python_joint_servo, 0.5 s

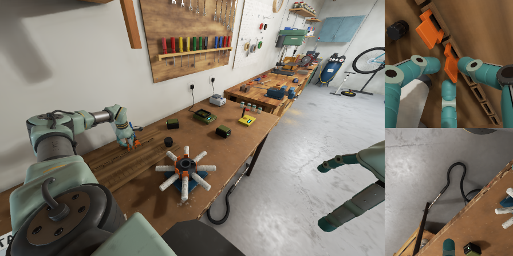R joints 110 32 -73 117 -111 133 133, 365 -115 374, 0 0 -100, 0 100 0, 142, tips 0 -82 147, 71 41 147, -71 41 147. L joints 87 89 -107 69 -112 81 -138, 315 735 71, 1 12 -99, -11 -99 -12, 24, tips 0 20 146, 17 -10 146, -17 -10 147. Torso joints 451. Base. Head 38 36. Camera 94 57 632, 64 49 -59, 61 -79 0
right.servo_j([1.917, 0.550, -1.274, 2.044, -1.930, 2.323, 2.323])
right.gripper.move(0.142)
right.move_thumb(0.000, -0.082, 0.147)
right.move_index(0.071, 0.041, 0.147)
right.move_middle(-0.071, 0.041, 0.147)
left.servo_j([1.516, 1.554, -1.871, 1.208, -1.963, 1.407, -2.409])
left.gripper.move(0.024)
left.move_thumb(0.000, 0.020, 0.146)
left.move_index(0.017, -0.010, 0.146)
left.move_middle(-0.017, -0.010, 0.147)
torso.move(0.451)
base.move(0.000, 0.000, 0.000)
head.move(0.661, 0.630)

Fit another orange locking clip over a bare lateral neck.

left.servo_j([1.514, 1.554, -1.872, 1.207, -1.960, 1.403, -2.408])
left.gripper.move(0.013)
left.move_thumb(0.000, 0.014, 0.146)
left.move_index(0.012, -0.007, 0.146)
left.move_middle(-0.011, -0.006, 0.147)
